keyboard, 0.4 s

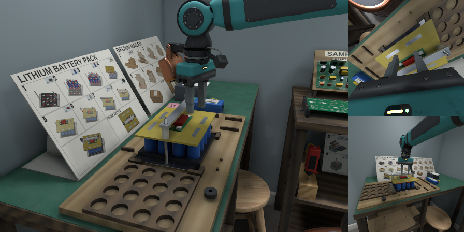R 56 254 689, 0 100 1, -65 1 -76, 40. Camera 1217, 0 38 92, 100 1 0

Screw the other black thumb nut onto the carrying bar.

> d9 f23 s86 q16
